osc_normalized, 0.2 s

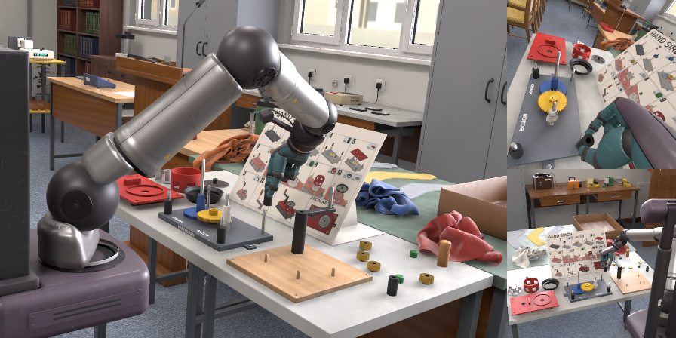R 566 121 116, -23 12 -96, 49 87 -1, 7, tips 16 29 124, 17 57 125, 7 45 62, -10 43 56, -22 42 51. Base. Camera -333 -917 489, 61 75 -23, 78 -62 8

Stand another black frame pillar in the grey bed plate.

[0.020, 0.067, -0.008, 0.000, 0.000, 0.000, 1.00, 0.000, 0.000, 0.000, 0.000, 0.000, 0.000, 0.000, 0.000, 0.000, 0.000, 0.000, 0.000, 0.000, 0.000, 0.000, 0.000, 0.000, 0.000]
